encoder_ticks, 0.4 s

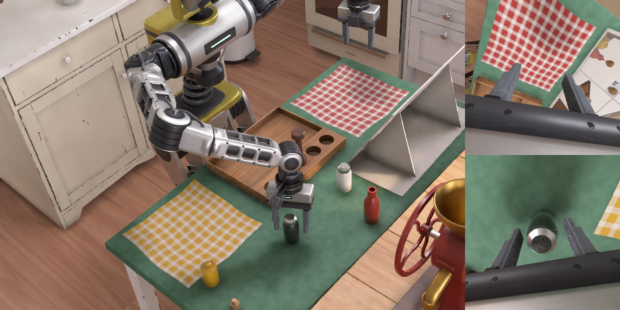R joints 99 30 -121 84 -89 69 113, 519 -204 50, 9 -15 -98, -86 -51 0, 64. L joints 142 92 -126 126 -81 104 -38, 300 371 208, 0 0 -100, 96 26 0, 64. Torso joints 432. Base. Camera 1312 -1004 1320, -58 47 -67, 71 70 -12
3169,2394,676,3004,1033,2828,3328,64,3667,3093,617,3487,1126,3231,1610,64,432,0,0,2048

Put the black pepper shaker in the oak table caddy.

3167,2394,675,3006,1030,2825,3331,32,3667,3093,617,3487,1126,3231,1610,64,432,0,0,2048
